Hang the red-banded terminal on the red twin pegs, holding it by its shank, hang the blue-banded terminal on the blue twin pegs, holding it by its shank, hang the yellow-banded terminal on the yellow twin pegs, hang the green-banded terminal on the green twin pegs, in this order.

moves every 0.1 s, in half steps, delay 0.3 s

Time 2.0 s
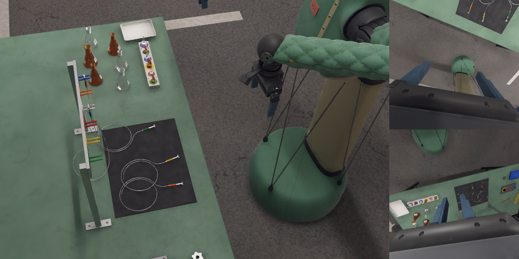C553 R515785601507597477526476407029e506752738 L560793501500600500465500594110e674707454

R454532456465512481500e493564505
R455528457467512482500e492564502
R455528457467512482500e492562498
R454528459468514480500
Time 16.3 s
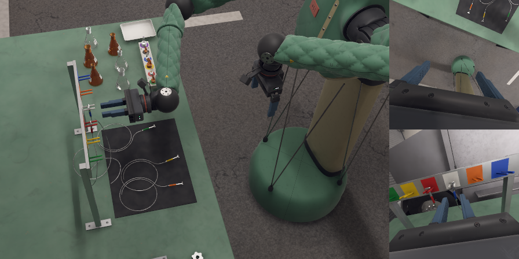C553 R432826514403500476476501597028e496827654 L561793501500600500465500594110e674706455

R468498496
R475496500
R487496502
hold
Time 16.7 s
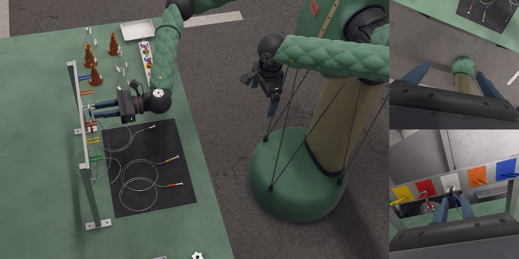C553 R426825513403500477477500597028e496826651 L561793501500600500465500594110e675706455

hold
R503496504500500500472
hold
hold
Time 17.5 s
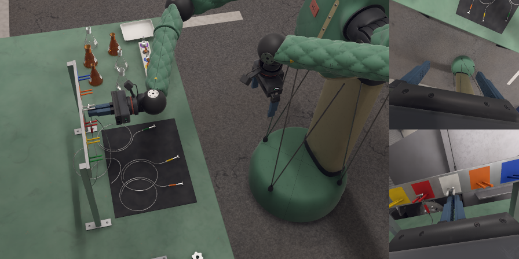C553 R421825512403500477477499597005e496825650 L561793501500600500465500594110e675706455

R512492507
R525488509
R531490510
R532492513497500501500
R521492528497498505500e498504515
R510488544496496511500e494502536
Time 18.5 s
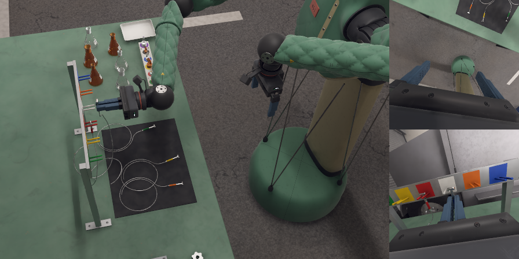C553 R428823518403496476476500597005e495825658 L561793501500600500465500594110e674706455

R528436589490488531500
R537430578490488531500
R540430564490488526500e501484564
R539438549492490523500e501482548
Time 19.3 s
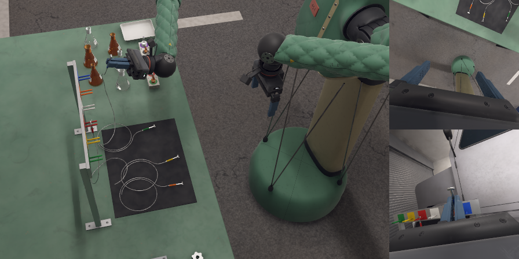C553 R436803550417458464460501592005e494822696 L561793501500600500465500594110e675707454

R503496502
hold
hold
R502496505
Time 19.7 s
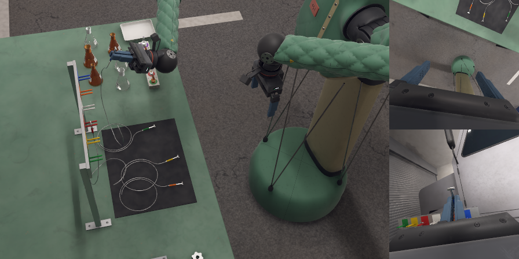C553 R439799552420453463458500591005e494821699 L560793501500600500465500594110e675706454

hold
hold
R502498501
hold
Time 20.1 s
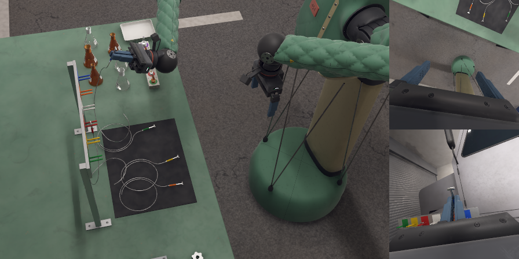C553 R439799553420453463458500591005e494821699 L561793501500600500465500594110e675706454

hold
hold
hold
hold
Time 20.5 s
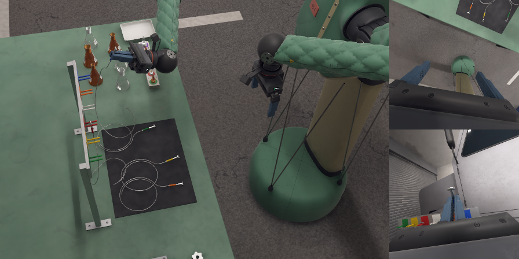C553 R439799552420453463458500591005e494821699 L561793501500600500465500594110e675706454

hold
hold
hold
hold
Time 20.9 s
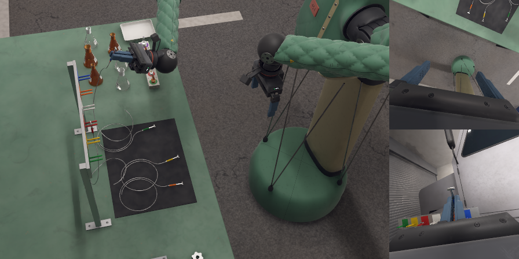C553 R439799552420453463458500591005e494821699 L561793501500600500465500594110e675706454

hold
hold
hold
hold
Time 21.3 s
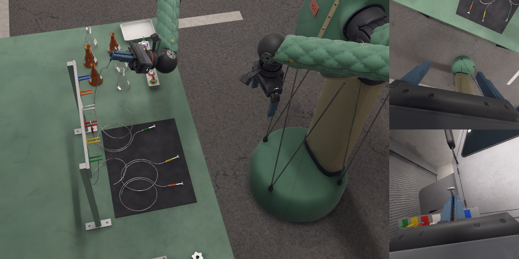C553 R439799552420453463458500591005e494821699 L561793501500600500465500594110e675706454

hold
R495504493
R487514479
R475530463
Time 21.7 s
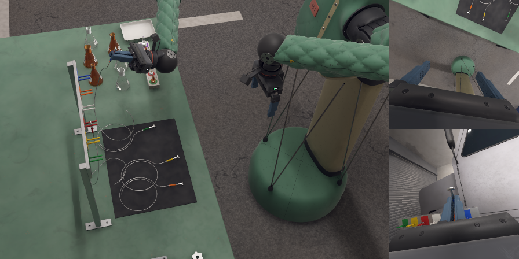C553 R439799552420453463458500591005e494821699 L561793501500600500465500594110e675706454

R465542460501500498500
R465544472505504487500e498512453
R468542487509510475500e499506465
R472536501510514469500e498502474
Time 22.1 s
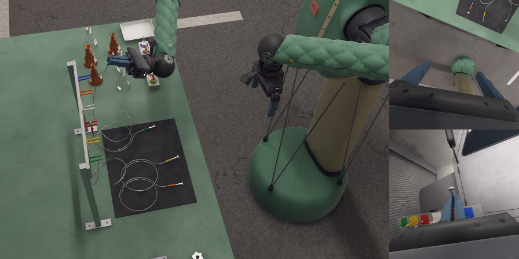C553 R436803548420453463458500591005e494823693 L561793501500600500465500594110e675706454

R476538507511514467500
R475540511511512467500
R476540514511512467500
R480534516509512471500
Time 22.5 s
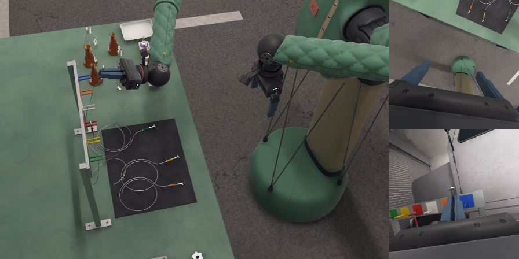C553 R429811543414464465462501593005e493824688 L560793501500600500465500594110e675706455

R484528516509510475500
R490520515505508482500
R493510512504506489500
hold
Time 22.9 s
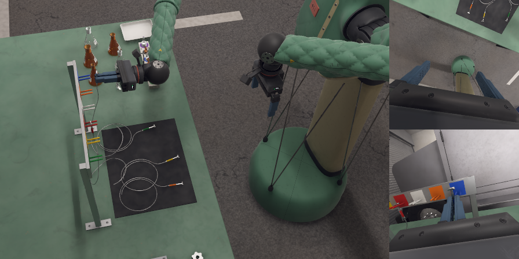C553 R423821545404490473472501596005e493825686 L561793501500600500465500594110e675707455

R502498505501500498500
hold
hold
hold
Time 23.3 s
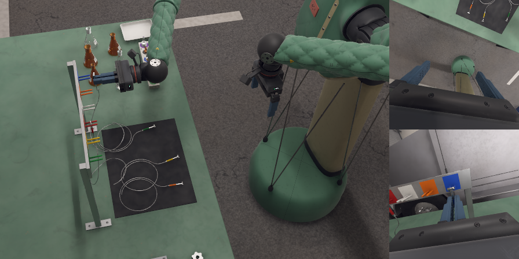C553 R421824547403500476476500597005e493824685 L561793501500600500465500594110e675706455

hold
hold
hold
hold
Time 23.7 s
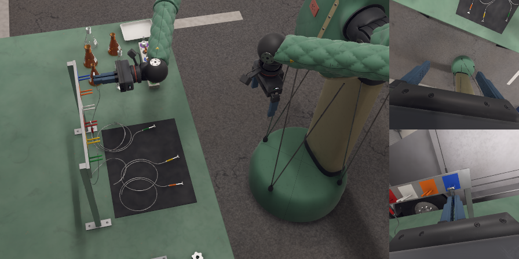C553 R421825547403500476476500597005e493824686 L561793501500600500465500594110e675706455

R501496503
R497496501498500503500
R494496499498500508500
R488496498498500508500
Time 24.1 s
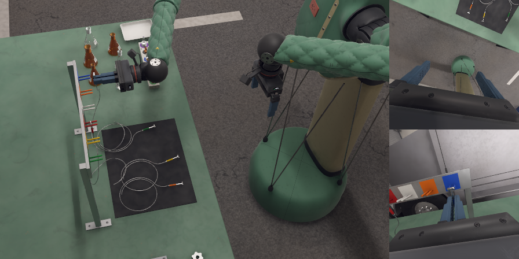C553 R422825547403500476476500597005e493824686 L561793501500600500465500594110e675707455

R481496496
R476496498
R476496498
R479498497
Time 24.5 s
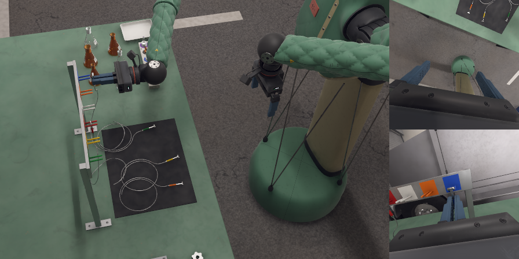C553 R420825546403497476476500597005e493825685 L561793501500600500465500594110e675707455

R485498498
R491502500
R495506502500500500524e500500484
hold
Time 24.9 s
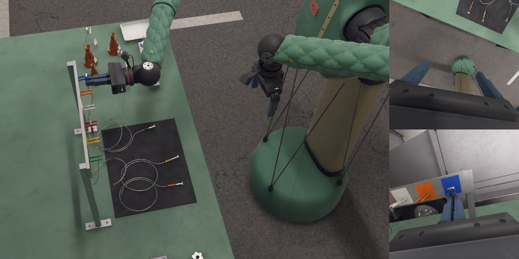C553 R414825545403496476476500597005e493824683 L561793501500600500465500594110e675706455

hold
R501500503
hold
hold
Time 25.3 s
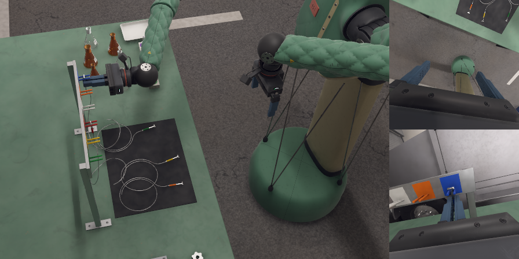C553 R413826545403496476476500597013e493824682 L561793501500600500465500594110e675706455

hold
R519496506
R535496510
R540498511505492503500
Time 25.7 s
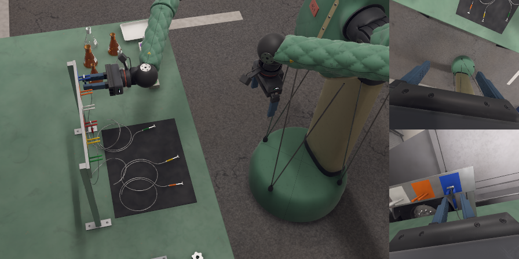C553 R413826545403496476476500597029e493824682 L560793501500600500465500594110e675706455

R536498506512482507500
R537498504518474508500
R541500500520470509500
R545504497522468510500
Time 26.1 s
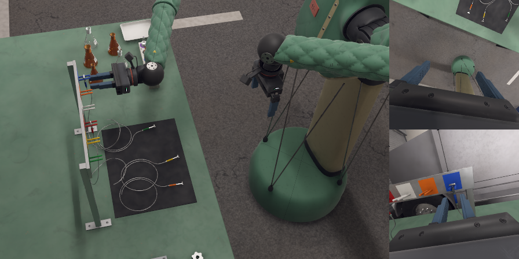C553 R419826546404495472472497596029e493824685 L561793501500600500465500594110e675706455

R546506496522468510500
R545506493521468512500
R545510493521468512500
R546514491521468512500e498472524
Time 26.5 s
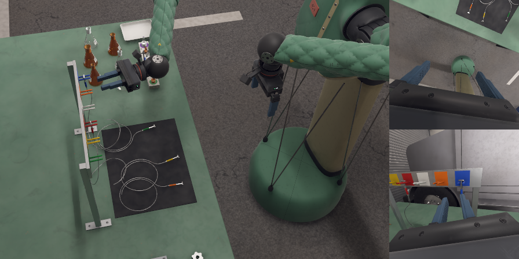C553 R428827545413495452453480586029e493820696 L561793501500600500465500594110e675706455

R543514492521468512500
R544514488523468513500
R543518489523470513500
R544518488523470513500
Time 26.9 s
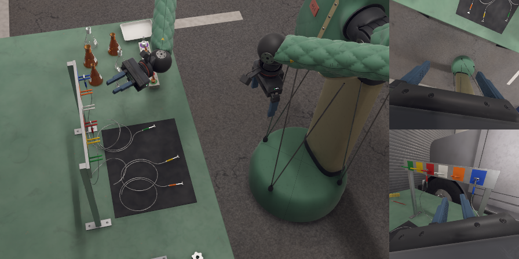C553 R437830543426497432438463569029e493814704 L561793501500600500465500594110e675707454

R543520485523468513500
R540520486523470513500
R540522486522470514500
R540522486522470514500
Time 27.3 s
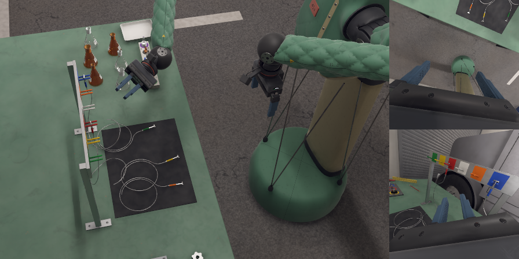C553 R446834540443503418429447547029e493807708 L561793501500600500465500594110e675707454

R538524485523470513500
R538524485524472515500
R537526484524472515500
R537526484524472515500
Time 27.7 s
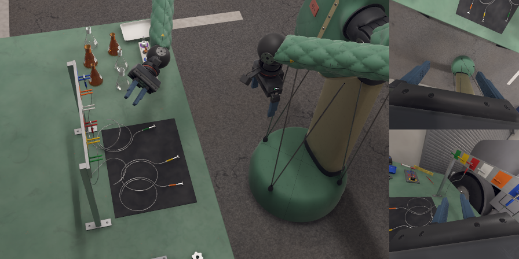C553 R454840536461512409428434522029e492801708 L561793501500600500465500594110e675707454

R535526483524472515500
R534526484524472514500
R535528483526472515500
R531528485525474516500
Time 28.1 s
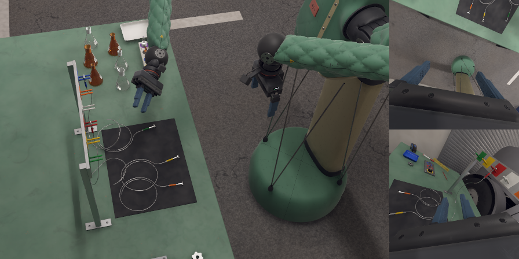C553 R462846532478525406434425496029e490791703 L561793501500600500465500594110e675707454

R531528485525474516500
R531530485525474516500
R530530487526476515500
R530532487528474516500
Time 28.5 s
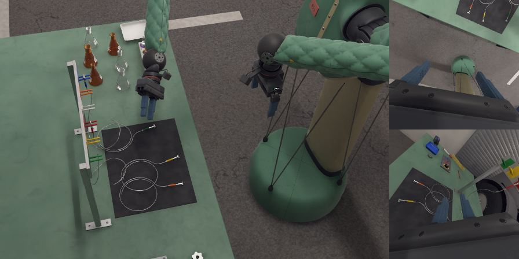C553 R467852529491538408445421473029e488779694 L561793501500600500465500594110e675706454

R530528487527474517500
R527530488525476516500
R526532490528476516500
R527534492528478516500
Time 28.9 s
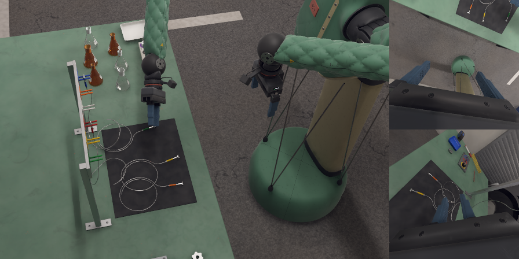C553 R474860525504556417464424446029e489767681 L561793501500600500465500594110e675706454

R525530491528478516500
R525534491529476514500
R523534492529476514500
R522534494528478516500e524486403
